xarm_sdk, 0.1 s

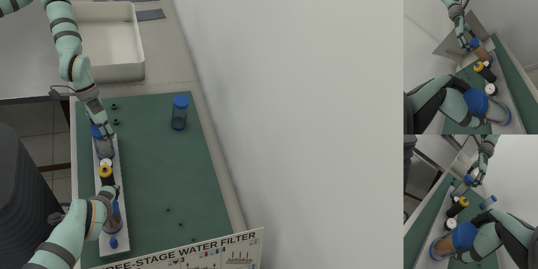R 403 -196 185, 0 -1 -100, 45 89 -1, 51, tips 13 7 105, 18 71 106, 4 71 105. L 401 54 185, -1 2 -100, -50 87 2, 51, tips 13 -8 105, 18 -72 105, 3 -72 105. Base. Camera 462 -525 985, 25 53 -81, 96 -24 14
right.set_servo_cartesian([402.7, -195.9, 185.1, -179.2, 0.2, 153.0])
right.set_gripper_position(542)
right.move_thumb(12.6, 7.1, 104.6)
right.move_index(18.2, 71.3, 105.6)
right.move_middle(3.6, 70.9, 104.9)
left.set_servo_cartesian([400.8, 54.5, 184.6, 178.9, 0.3, -149.9])
left.set_gripper_position(539)
left.move_thumb(12.7, -7.9, 104.6)
left.move_index(17.6, -71.7, 105.0)
left.move_middle(2.9, -71.6, 104.8)
base.move(0.0, 0.0, 0.0)

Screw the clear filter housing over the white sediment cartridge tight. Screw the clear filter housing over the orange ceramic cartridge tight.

right.set_servo_cartesian([402.0, -195.9, 184.5, -179.5, 0.1, 130.1])
right.set_gripper_position(387)
right.move_thumb(12.9, 20.0, 103.6)
right.move_index(17.3, 60.9, 105.1)
right.move_middle(3.8, 65.5, 104.2)
left.set_servo_cartesian([401.5, 53.7, 183.9, 179.3, -0.1, -171.8])
left.set_gripper_position(384)
left.move_thumb(13.5, -21.0, 103.7)
left.move_index(17.5, -60.6, 104.2)
left.move_middle(3.4, -66.7, 104.2)
base.move(-0.1, -0.1, 0.0)
